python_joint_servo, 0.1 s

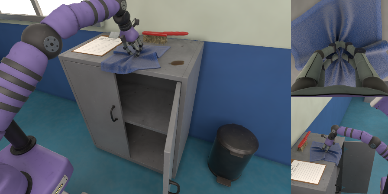R joints -82 50 -2 39 2 69 89, 173 723 923, 6 37 -93, 99 -16 0, 0, tips 18 -4 148, 18 6 149, -18 12 146, -18 -10 146. Torso joints 355. Camera 568 9 1258, -35 70 -62, 91 41 -5
arm.servo_j([-1.430, 0.878, -0.040, 0.674, 0.035, 1.207, 1.560])
arm.gripper.move(0.000)
arm.move_thumb(0.018, -0.004, 0.148)
arm.move_index(0.018, 0.006, 0.149)
arm.move_middle(-0.018, 0.012, 0.146)
arm.move_ring(-0.018, -0.010, 0.146)
torso.move(0.355)

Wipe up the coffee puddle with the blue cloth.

arm.servo_j([-1.430, 0.880, -0.040, 0.680, 0.035, 1.199, 1.560])
arm.move_thumb(0.018, 0.026, 0.128)
arm.move_index(0.018, -0.037, 0.117)
arm.move_middle(-0.018, -0.026, 0.123)
arm.move_ring(-0.018, 0.026, 0.123)
